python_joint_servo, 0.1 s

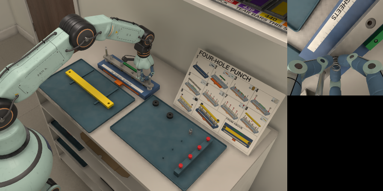R joints 3 60 60 1 55 -14, 655 -36 82, 2 1 -100, 98 18 2, 9, tips 0 -12 147, 12 7 146, -10 6 147. Torso joints 319. Base. Camera -131 -816 1125, 49 48 -73, 70 -71 0
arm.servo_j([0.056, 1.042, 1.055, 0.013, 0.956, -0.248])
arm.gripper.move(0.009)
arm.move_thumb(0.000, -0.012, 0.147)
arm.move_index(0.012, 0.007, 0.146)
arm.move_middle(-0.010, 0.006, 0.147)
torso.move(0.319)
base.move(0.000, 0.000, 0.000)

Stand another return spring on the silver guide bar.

arm.servo_j([0.056, 1.043, 1.054, 0.012, 0.955, -0.248])
arm.gripper.move(0.014)
arm.move_thumb(0.000, -0.015, 0.147)
arm.move_index(0.015, 0.009, 0.146)
arm.move_middle(-0.013, 0.007, 0.147)
